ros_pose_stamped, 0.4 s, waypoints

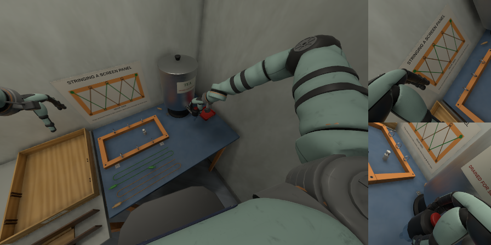R 537 -238 157, 1 1 -100, 84 55 1, 35, tips 13 15 104, 21 63 105, 5 62 106. L 469 292 356, 0 0 -100, -100 0 0, 81, tips 13 10 103, 18 -89 104, 3 -90 105. Head -17 49. Camera 93 -22 670, 59 -20 -78, -30 -95 2
right_pose: {position: {x: 0.5369, y: -0.2377, z: 0.1567}, orientation: {x: 0.476, y: 0.880, z: 0.004, w: 0.000}}
right_gripper: {position: 0.0353}
right_thumb: {thumb_x: 0.0134, thumb_y: 0.0146, thumb_z: 0.1045}
right_index: {index_x: 0.0206, index_y: 0.0628, index_z: 0.1054}
right_middle: {middle_x: 0.0047, middle_y: 0.0622, middle_z: 0.1056}
left_pose: {position: {x: 0.4687, y: 0.2924, z: 0.3561}, orientation: {x: 0.707, y: -0.707, z: 0.001, w: 0.001}}
left_gripper: {position: 0.0806}
left_thumb: {thumb_x: 0.0127, thumb_y: 0.0103, thumb_z: 0.1033}
left_index: {index_x: 0.0178, index_y: -0.0890, index_z: 0.1043}
left_middle: {middle_x: 0.0035, middle_y: -0.0895, middle_z: 0.1052}
head: {pan: -0.304, tilt: 0.854}

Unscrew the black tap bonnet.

right_pose: {position: {x: 0.5370, y: -0.2386, z: 0.1568}, orientation: {x: 0.481, y: 0.877, z: 0.001, w: 0.000}}
right_gripper: {position: 0.0376}
right_thumb: {thumb_x: 0.0136, thumb_y: 0.0131, thumb_z: 0.1045}
right_index: {index_x: 0.0201, index_y: 0.0633, index_z: 0.1054}
right_middle: {middle_x: 0.0047, middle_y: 0.0639, middle_z: 0.1057}
left_pose: {position: {x: 0.4688, y: 0.2915, z: 0.3562}, orientation: {x: 0.707, y: -0.707, z: 0.001, w: 0.001}}
